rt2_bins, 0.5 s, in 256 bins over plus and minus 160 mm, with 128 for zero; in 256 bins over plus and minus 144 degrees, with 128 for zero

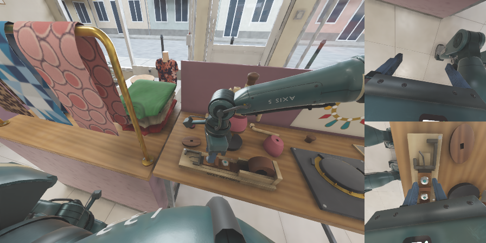R 382 -9 850, 0 0 -100, 97 23 0, 35. L 105 340 607, -1 0 -100, -1 -100 0, 110. Base. Camera 111 22 1222, 73 19 -65, 26 -97 0

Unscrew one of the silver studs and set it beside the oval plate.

0 127 128 112 128 128 127 180 128 128 128 128 128 128 0 128 128 128
